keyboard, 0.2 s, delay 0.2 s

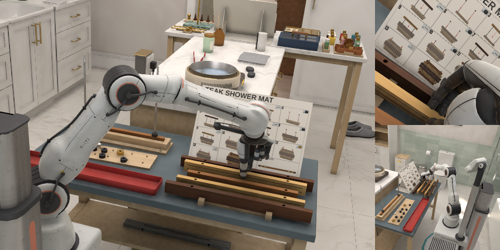R 257 789 1409, 1 100 0, 27 0 96, 12, tips 22 50 176, 34 83 178, 9 83 177, -14 59 81, -31 59 73. Base. Camera 856, 3 41 91, 100 -7 0

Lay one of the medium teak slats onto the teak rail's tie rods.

> a10 r33 w5 x12 ring 0 1 -1
